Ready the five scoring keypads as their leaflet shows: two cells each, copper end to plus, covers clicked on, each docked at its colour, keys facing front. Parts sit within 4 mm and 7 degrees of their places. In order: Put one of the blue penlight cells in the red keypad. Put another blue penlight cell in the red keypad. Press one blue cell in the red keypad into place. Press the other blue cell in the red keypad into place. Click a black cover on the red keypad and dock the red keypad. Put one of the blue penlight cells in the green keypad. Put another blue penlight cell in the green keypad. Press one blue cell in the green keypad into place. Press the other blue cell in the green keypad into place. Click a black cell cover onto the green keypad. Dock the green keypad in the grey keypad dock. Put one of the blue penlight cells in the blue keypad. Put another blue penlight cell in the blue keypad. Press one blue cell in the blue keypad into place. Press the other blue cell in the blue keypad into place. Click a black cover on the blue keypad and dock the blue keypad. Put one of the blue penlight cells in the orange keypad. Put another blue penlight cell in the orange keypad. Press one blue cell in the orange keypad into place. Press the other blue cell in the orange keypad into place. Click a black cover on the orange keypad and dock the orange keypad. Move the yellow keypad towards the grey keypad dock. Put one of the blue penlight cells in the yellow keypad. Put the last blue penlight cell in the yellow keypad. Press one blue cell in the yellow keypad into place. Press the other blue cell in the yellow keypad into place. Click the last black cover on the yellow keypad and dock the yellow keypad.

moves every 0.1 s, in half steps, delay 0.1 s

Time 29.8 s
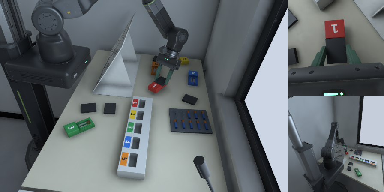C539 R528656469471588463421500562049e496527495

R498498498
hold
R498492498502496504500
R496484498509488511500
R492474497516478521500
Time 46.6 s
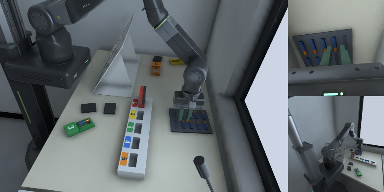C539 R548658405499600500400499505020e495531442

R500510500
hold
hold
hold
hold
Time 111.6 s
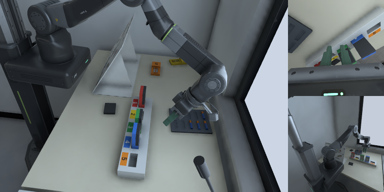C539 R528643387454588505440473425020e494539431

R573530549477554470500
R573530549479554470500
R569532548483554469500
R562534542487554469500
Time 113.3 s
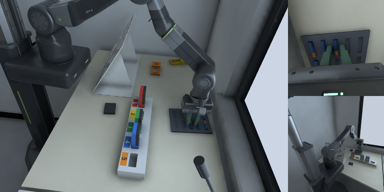C539 R556663405500600500400500503020e500541441

hold
hold
R498500500500500500480
hold
hold
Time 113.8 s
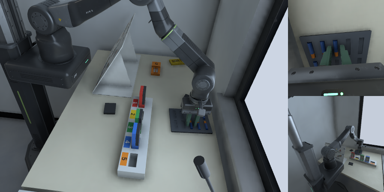C539 R556664405500600500400500503020e500541441

hold
hold
hold
R498496502
R498486502
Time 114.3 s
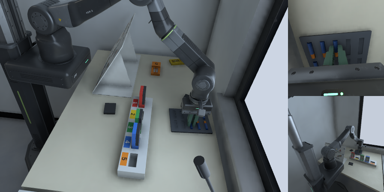C539 R556665405500600500400500503009e500542441

R498474502500498498500
R495460511500486498500
R492454523500472500500
R484456546498458500500
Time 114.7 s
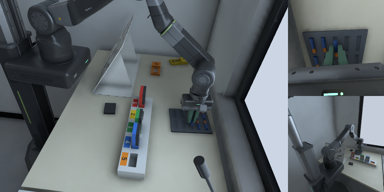C539 R555659406501600500400501496009e498537442

R476466569498444500500
R470476587500432500500
R467488598500424502500
R465496602500420502500
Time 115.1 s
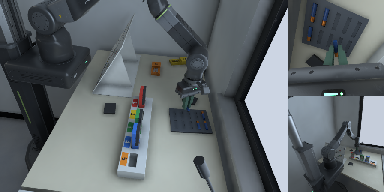C539 R550652421501600500411500453009e495527450

R465498602500418500500
R465498600502418500500
R467498600502418500500
R467498600500418500500
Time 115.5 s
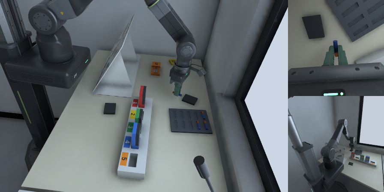C539 R543652443500600500454500411009e493520463

R465498600500418500500
R465498600500418500500
R465498600500420500500
R465500600500420502500
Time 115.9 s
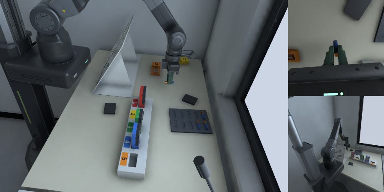C539 R536652464500600500514500401009e490515477

R465498600500418502500
R467498600502418500500
R465500598502418500500
R466502592502420500500
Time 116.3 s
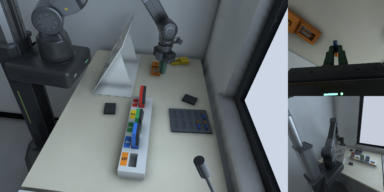C539 R529652486500600500568500426009e486512491

R470506585500422500500
R474514569500432500500
R481522552502446500500
R489524529502460500500
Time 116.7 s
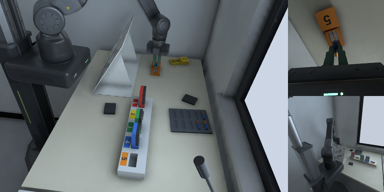C539 R524655503500600500596500472009e482512503

R495520513500472500500
R498510502500486500500
hold
hold
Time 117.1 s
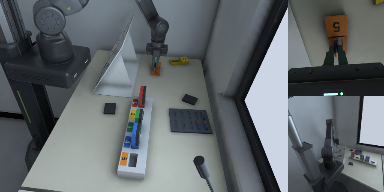C539 R523658506500600500599500489009e484516507

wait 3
R498500496
hold
hold
R498498498
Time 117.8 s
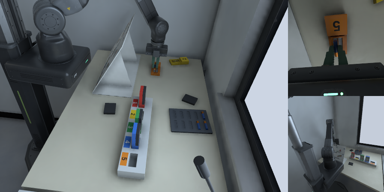C539 R523659505500600500599500488009e484516507

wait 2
R498508498
R498516498
R498516498
R498510498
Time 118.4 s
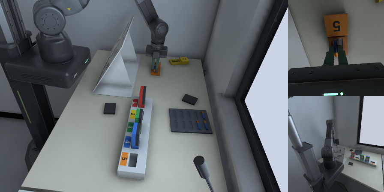C539 R523661505500600500599500488009e485517507

R498506498
hold
R498500500
hold
hold
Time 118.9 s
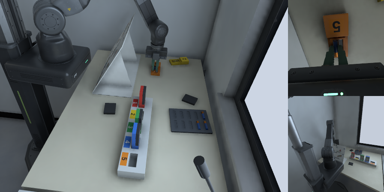C539 R523662505500600500599500488009e486519507

hold
R498498498500498500511
hold
hold
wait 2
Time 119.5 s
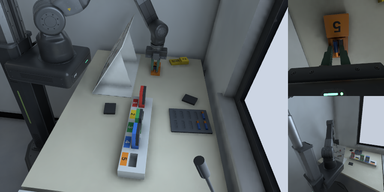C539 R523662505500600500599500489020e486519507

hold
R498492498
R498482498
R501470490
R508462475
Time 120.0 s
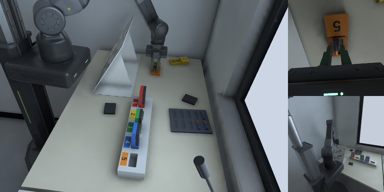C539 R523660505500600500599500489020e485517507

R518466452
R529478427
R535490406500498500500
R540496396
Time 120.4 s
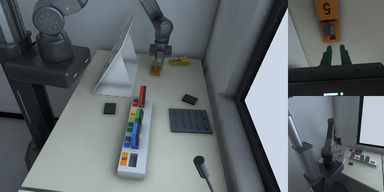C539 R528654493500600500599500489020e485513499

R542498392500498500500
R542498390500498498500
R542498390500496498500
R542500390
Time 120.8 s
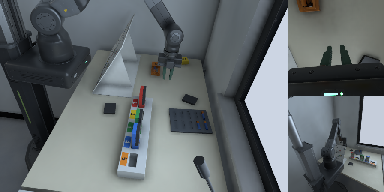C539 R537654470500600500600500491020e490516484

R542500390
R542498392498498500500
R544498391
R544498391500498500500
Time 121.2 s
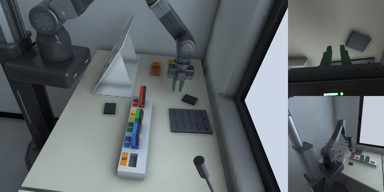C539 R547654447500600500600501493020e494521469

R542498392500496498500
R542498392
R540500394
R539502400500498500500
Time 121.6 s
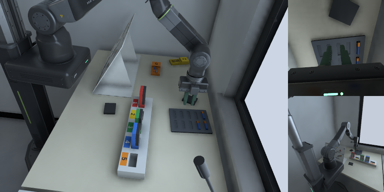C539 R556654423500600500600500495020e497529455

R534508414
R526518431498498500500
R516524454
R508526477
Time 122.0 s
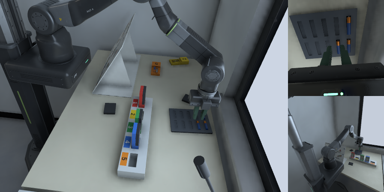C539 R563657406499600500600501496020e500540444

R503518492500498498500
hold
hold
hold
hold
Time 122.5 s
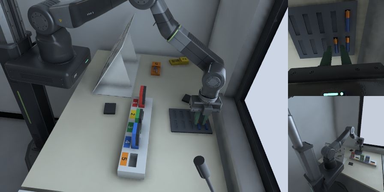C539 R564660404500600500600500497020e501544442

hold
R500498504
hold
hold
hold
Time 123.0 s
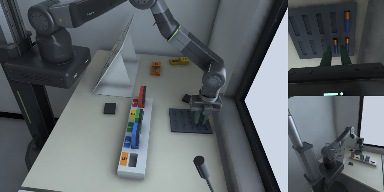C539 R564660404500600500600500497020e501544442

R498508502
R498516502
R498518500
R498514500
R498508500
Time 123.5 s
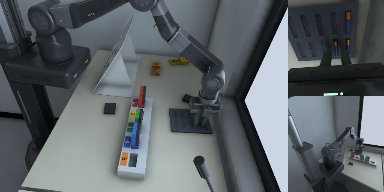C539 R564663404500600500600500497020e502546442

hold
hold
R498498500500502500480
hold
hold
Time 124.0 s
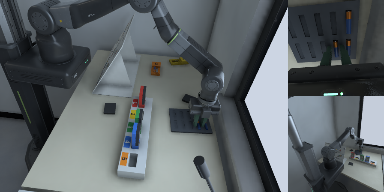C539 R564665404500600500600500497020e502547442

R498498502
hold
hold
R500496500
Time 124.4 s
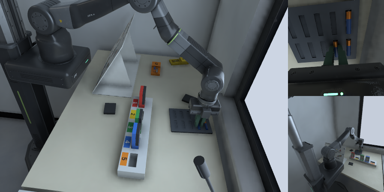C539 R564665404500600500600500496009e502547442

R500486500
R498474502500502500500
R495462511500512500500
R490456521500526500500
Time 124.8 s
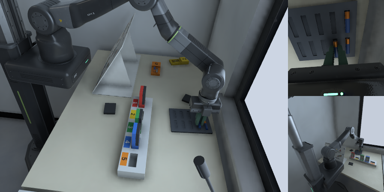C539 R564661404500600500600500495009e502545442

R482458542500542500500
R476466561500554500500
R471476579500566500500
R466486588500574502500
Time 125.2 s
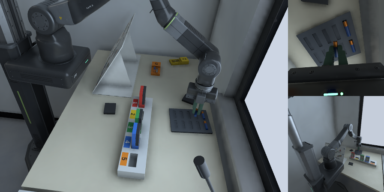C539 R560653414500600500593500462009e499535447

R464494592500578502500
R464498592500578500500
R465498592500578500500
R465498592502578500500
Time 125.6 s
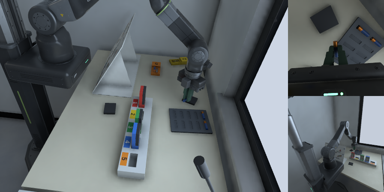C539 R553652434500600500557500418009e496526458

R465498592502580500500
R464498590500580502500
R464498590500578502500
R464500590502578500500
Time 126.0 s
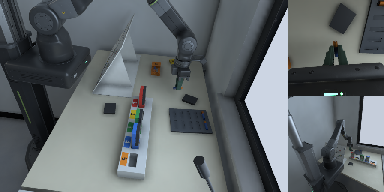C539 R546652453499600500502500400009e493520470

R465500592502580500500
R465498592500580500500
R464498590500578500500
R462498590500578500500
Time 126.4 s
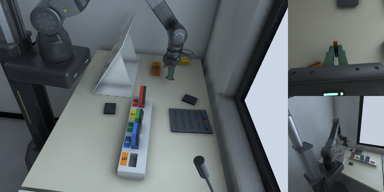C539 R539652473500600500447500415009e490516482

R464500590502580500500
R464498590502580500500
R466502584502578500500
R469506577500576500500
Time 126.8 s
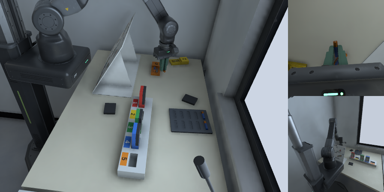C539 R531652492500600500409500459009e486513495

R476516561500566500500
R480522544500554500500
R488524525502540500500
R493520511502526500500
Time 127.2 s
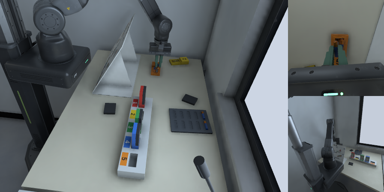C539 R527656504500600499400500503009e484515505

R496510502500514500500
hold
R498498498
hold
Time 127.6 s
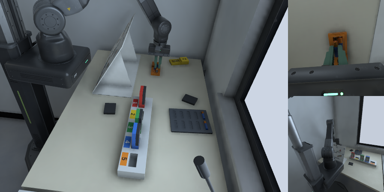C539 R526659505500600500401500512009e485517506

hold
hold
R498498498
R498498496
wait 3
R498504498
R498512498
